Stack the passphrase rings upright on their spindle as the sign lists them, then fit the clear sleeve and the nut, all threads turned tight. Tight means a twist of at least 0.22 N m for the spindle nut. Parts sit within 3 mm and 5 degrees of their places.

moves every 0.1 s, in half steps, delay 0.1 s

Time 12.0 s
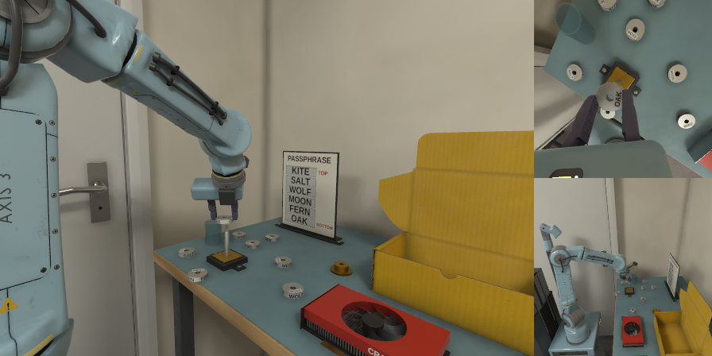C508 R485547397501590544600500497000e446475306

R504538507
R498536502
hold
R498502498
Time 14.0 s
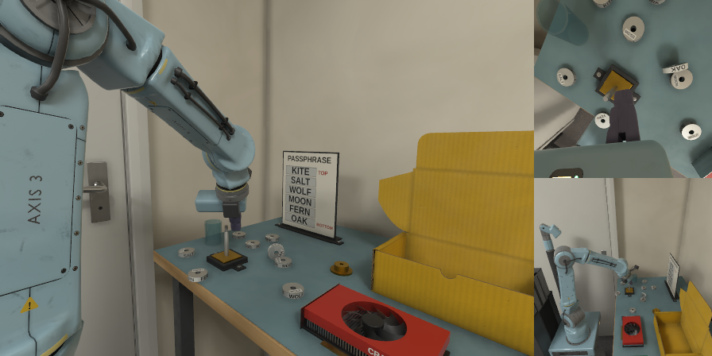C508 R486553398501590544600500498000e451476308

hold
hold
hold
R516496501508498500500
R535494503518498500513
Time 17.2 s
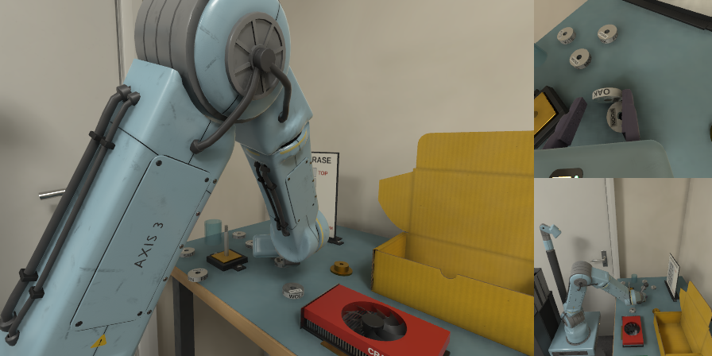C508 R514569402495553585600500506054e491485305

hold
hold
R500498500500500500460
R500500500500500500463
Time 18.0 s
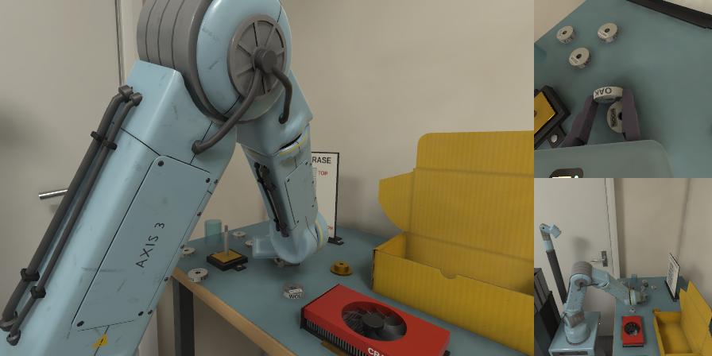C508 R514569402495553585600500506036e491485305

R500476502490500500500
R498480502480500500500
R501492504473500499500e449484531
R500496502471500498500e447486540
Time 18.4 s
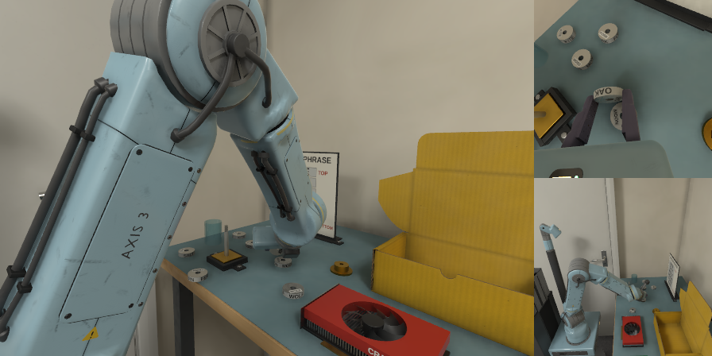C508 R514566402495562578600500506036e486483306

R498496502471500498500
R500498502469500498500
R501500504467500499500
R501502504467502499500
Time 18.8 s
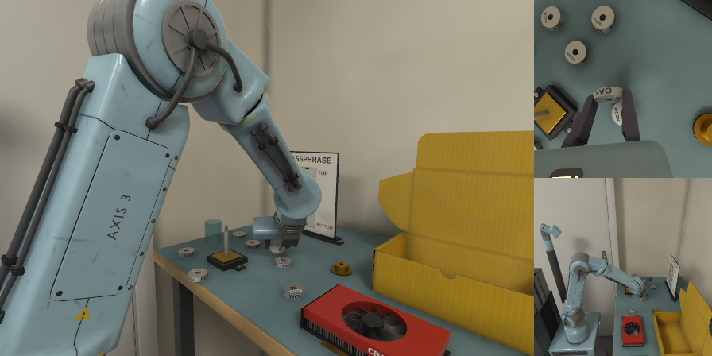C508 R514565403496580559600500507036e476481316

R501502504465502499500
R503502504463500497500
R502502502460500496500
R502504502461502498500
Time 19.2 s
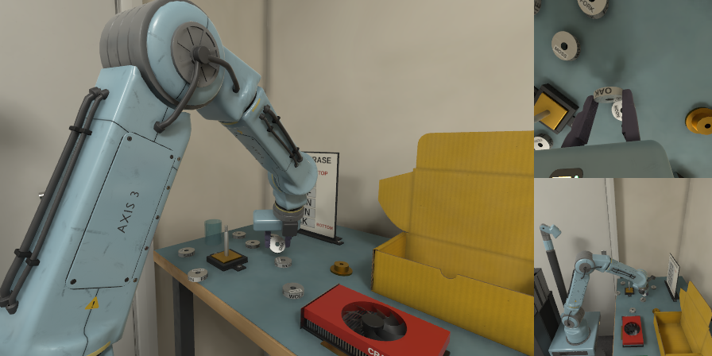C508 R515566404498594535600500506036e475482324

R503502504463502497500
R501502504463500497500
R501502506463498497500
R501504506463500497500
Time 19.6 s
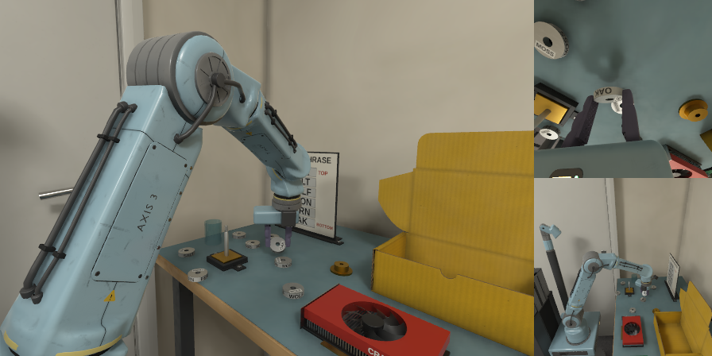C508 R515566405499599510600500506036e477485331

R501504504461500498500
R501504504463500497500
R501504504463500497500
R501504504461500498500
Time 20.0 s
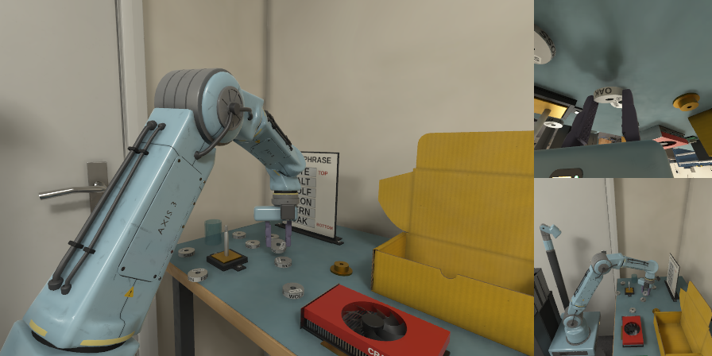C508 R516567406502598478600500506036e480493346

R501508504461500500500
R501512504463500499500
R501512504469500498500
R500510502477500497500
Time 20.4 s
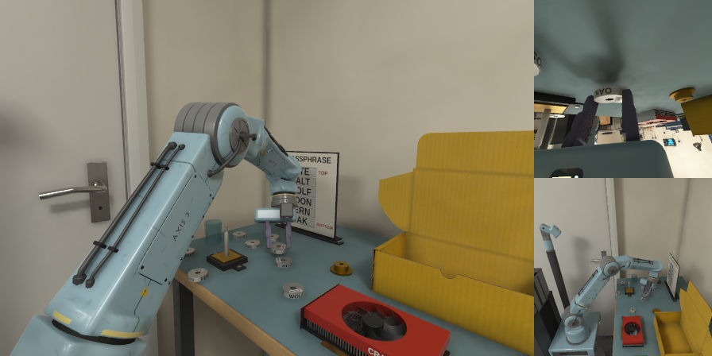C508 R516569406502589455600500506036e481500356

R500512500485500499500
R498516502494500501515
R500512502500500500500
hold
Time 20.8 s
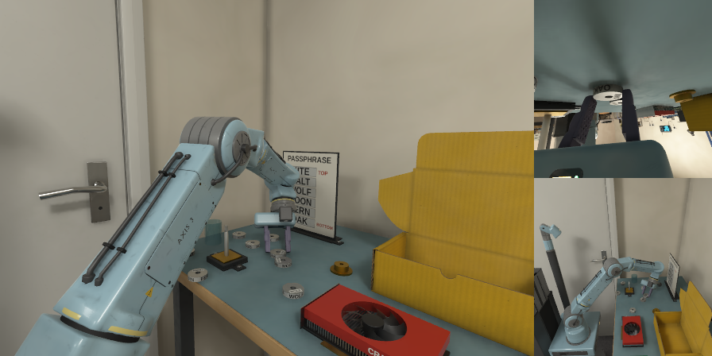C508 R516572407503585447600500506050e481505362

hold
hold
R500498500506500501500
R502496500516500501500
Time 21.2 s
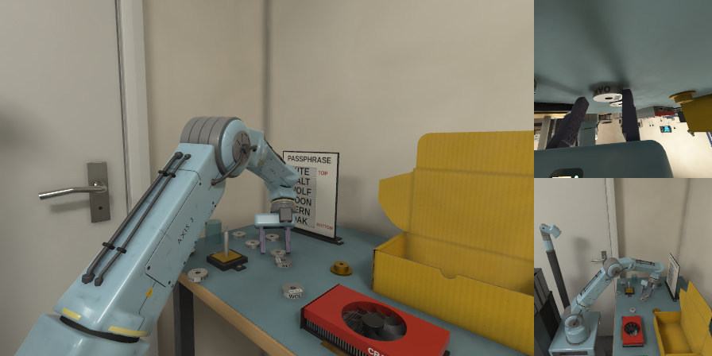C508 R516572407503585448600500506051e481505362

R504496499527500501500
R504496499533500503500
R502496500537500503500
R500496500539500502500
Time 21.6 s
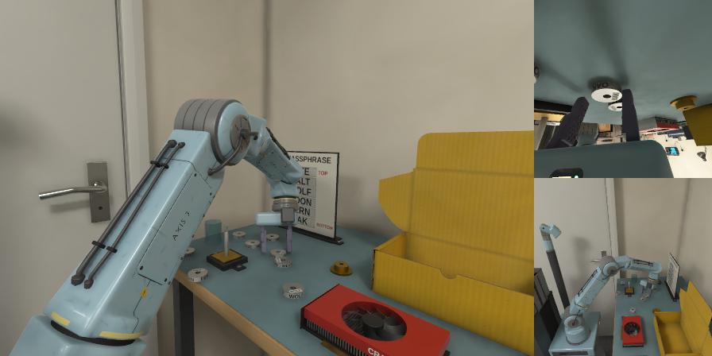C508 R517571407502594467600500506051e481499355

R500496500537500503500
R502496500537500503500
R500496500537500503500
R500494500537500503500
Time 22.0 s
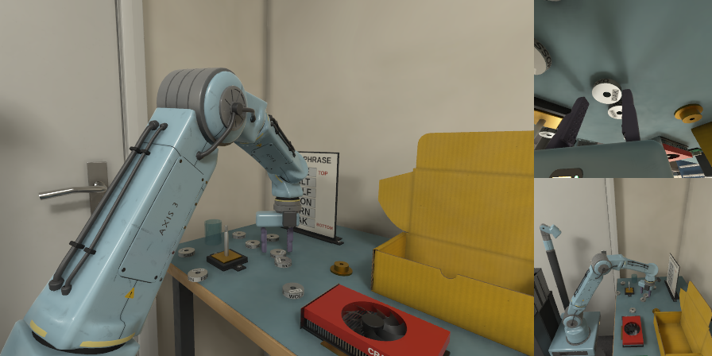C508 R516570407500600499600500506051e480490340

R502494500539500502500
R502494498537500503500
R502494498537500503500
R502494500537500503500
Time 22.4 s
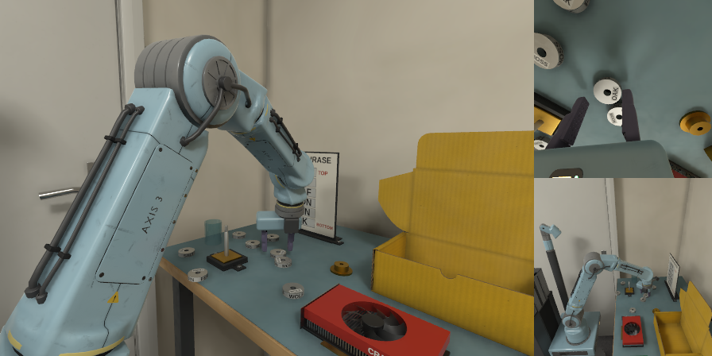C508 R516569406498596527600500506051e478485329

R500496500531498502500
R500498500523498501500
R500498500512500500500
hold
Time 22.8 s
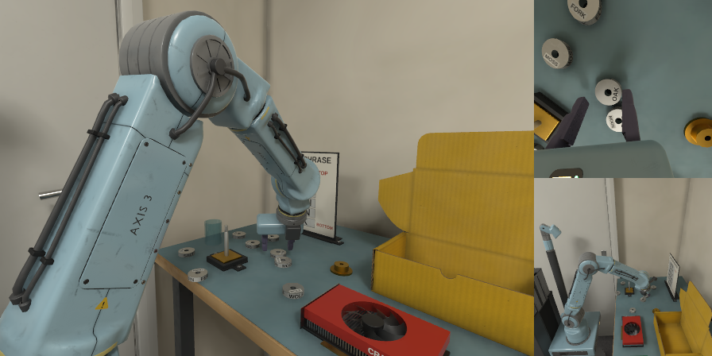C508 R517569406498590544600500506051e478483323

hold
hold
R498510502
R497518505
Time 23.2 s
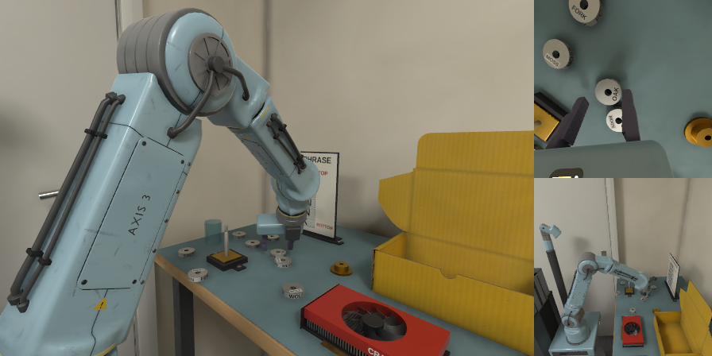C508 R516569407498590544600500506051e479483324

R497518507
R497514507500500500460
R499510504500500500460
R498504502500500500460
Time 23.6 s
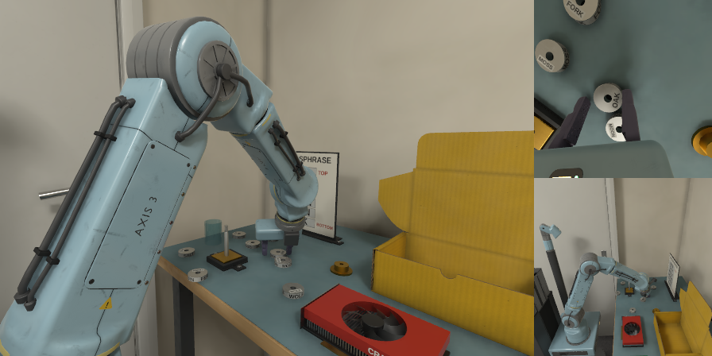C508 R516572408498590544600500506044e480484325

R498500500500500500462
hold
hold
R498480498
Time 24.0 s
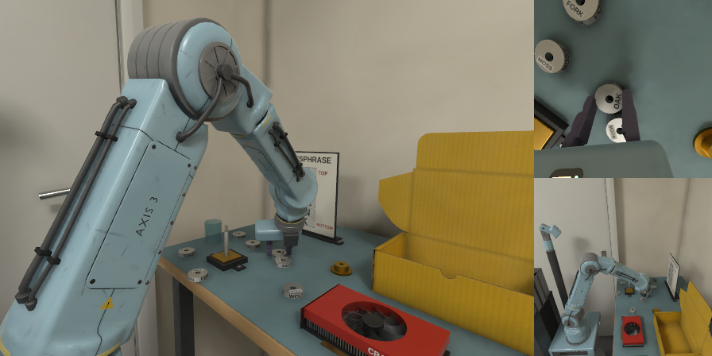C508 R516573408498590544600500506036e480484325

R491456496
R480434490500502500500
R466422484500504502500
R452422477500506500500
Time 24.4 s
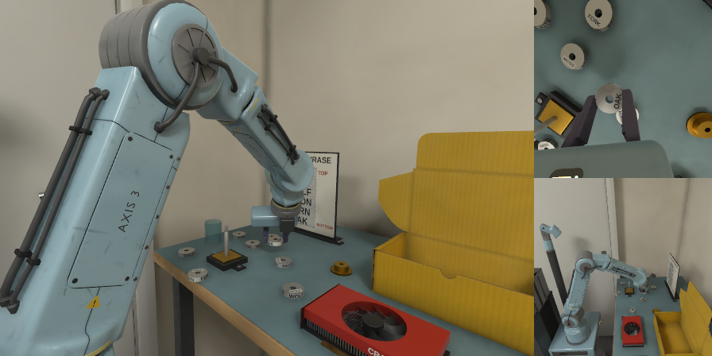C508 R512562406498590544600500505036e475482322

R439426472500506500500
R426440466500504500500
R421456463500504500500
R415466462500504502500
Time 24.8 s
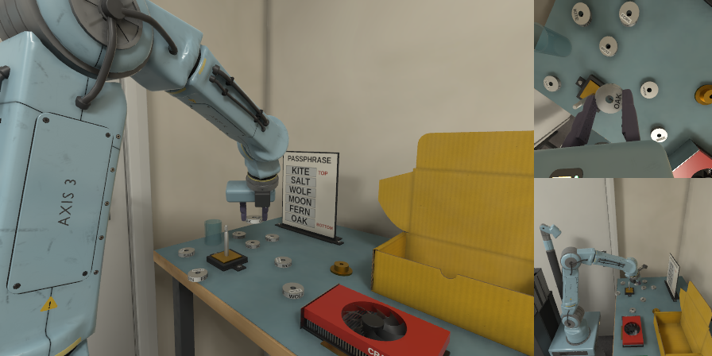C508 R499547400500590544600500501036e459477312

R421478465498504502500
R439494472498504500500
R462508483500504500500
R482510493
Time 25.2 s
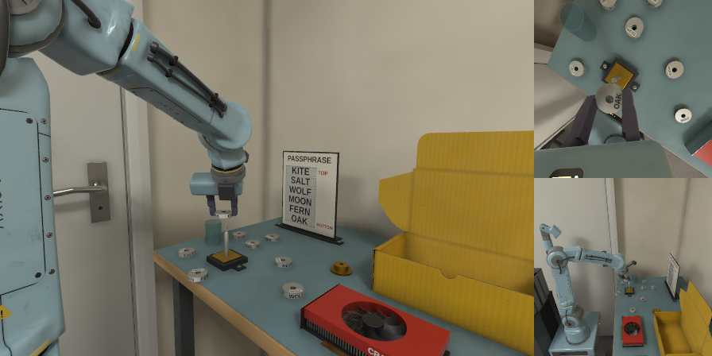C508 R483544393501590544600500498036e445475302

hold
hold
hold
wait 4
R510504518
